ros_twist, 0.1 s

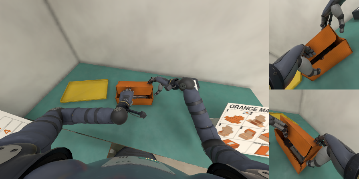R 527 -87 144, 3 40 -91, 84 49 24, 78, tips 15 2 124, 21 95 125, 3 95 125, -13 93 122, -28 93 108. L 443 57 122, 41 -2 -91, -91 8 -41, 55, tips 15 -12 124, 21 -82 126, 4 -82 125, -12 -82 122, -27 -84 109. Base. Head 5 52. Camera 124 6 630, 62 5 -78, 8 -100 0

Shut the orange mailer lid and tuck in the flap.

right_twist: {linear: {x: -0.049, y: 0.007, z: -0.034}, angular: {x: 0.00, y: 0.00, z: 0.00}}
right_gripper: {position: 0.079}
right_thumb: {thumb_x: -0.001, thumb_y: -0.018, thumb_z: 0.000}
right_index: {index_x: 0.000, index_y: 0.000, index_z: 0.000}
right_middle: {middle_x: 0.007, middle_y: 0.013, middle_z: -0.003}
right_ring: {ring_x: 0.000, ring_y: 0.000, ring_z: 0.000}
right_little: {little_x: 0.000, little_y: 0.000, little_z: 0.000}
left_twist: {linear: {x: -0.019, y: -0.003, z: -0.046}, angular: {x: 0.00, y: 0.00, z: 0.00}}
left_gripper: {position: 0.057}
left_thumb: {thumb_x: 0.000, thumb_y: 0.000, thumb_z: 0.000}
left_index: {index_x: 0.000, index_y: 0.000, index_z: 0.000}
left_middle: {middle_x: 0.000, middle_y: 0.000, middle_z: 0.000}
left_ring: {ring_x: 0.000, ring_y: 0.000, ring_z: 0.000}
left_little: {little_x: 0.000, little_y: 0.000, little_z: 0.000}
cmd_vel: {linear: {x: 0.000, y: 0.000}, angular: {z: 0.00}}
head: {pan: 0.00, tilt: 0.00}
